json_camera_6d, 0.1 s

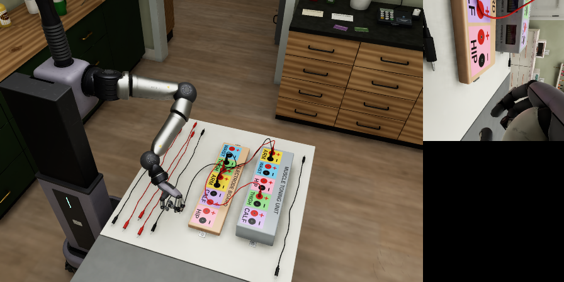R -145 257 1318, -14 99 8, 98 15 -14, 9, tips 14 24 90, 14 55 92, 6 37 62, -8 34 55. Base. Camera 1185, 1 -72 -69
{"arm": {"position": [-0.145, 0.257, 1.318], "rotation": [0.148, -0.063, 0.987, 0.980, 0.146, -0.138], "gripper": 0.009, "thumb": [0.014, 0.024, 0.090], "index": [0.014, 0.055, 0.092], "middle": [0.006, 0.037, 0.062], "ring": [-0.008, 0.034, 0.055]}, "base": [0.000, 0.000, 0.000]}

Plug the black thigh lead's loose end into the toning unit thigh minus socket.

{"arm": {"position": [-0.125, 0.222, 1.355], "rotation": [0.193, -0.056, 0.980, 0.966, 0.188, -0.180], "gripper": 0.009, "thumb": [0.014, 0.024, 0.091], "index": [0.014, 0.055, 0.092], "middle": [0.006, 0.037, 0.062], "ring": [-0.008, 0.034, 0.055]}, "base": [0.000, 0.000, 0.000]}
